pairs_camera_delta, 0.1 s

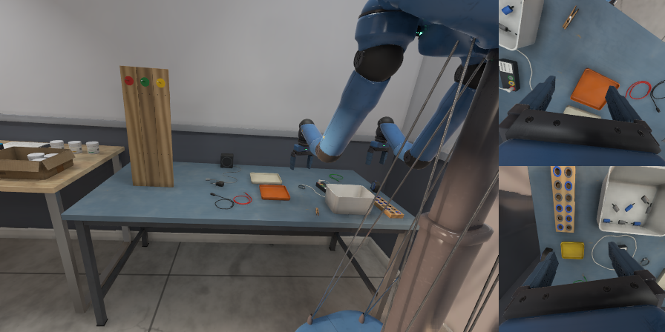R 725 -22 1327, -7 94 34, -94 5 -33, 94. L 280 4 1262, -7 94 34, -94 5 -33, 94. Base. Camera 1412, 7 -94 -34

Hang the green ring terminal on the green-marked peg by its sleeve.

R: position x=+0 y=+0 z=+0 rotation rx=+0.0 ry=+0.0 rz=+0.0 | L: position x=+0 y=+0 z=+0 | base forward=+20 left=-13 turn_left=+6.2
